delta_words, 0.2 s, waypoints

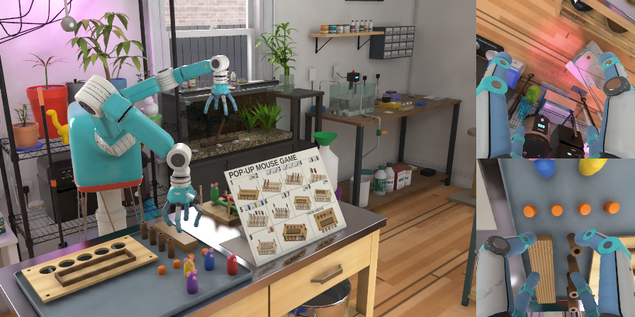R -181 594 1271, -1 100 0, -99 -1 13, 66, tips 0 -40 123, 39 0 123, 0 39 123, -39 0 123. L -87 399 2069, 0 100 0, 35 0 -94, 126, tips 0 73 123, 73 0 123, 0 -73 123, -73 0 123. Base. Camera 1625, -1 29 96, 100 2 0

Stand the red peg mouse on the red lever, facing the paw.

R right 43 down 3 near 31 tipaway 0 close 1t500500500i500500500m500500500r500500500 L right 0 tipaway 0 B500500500
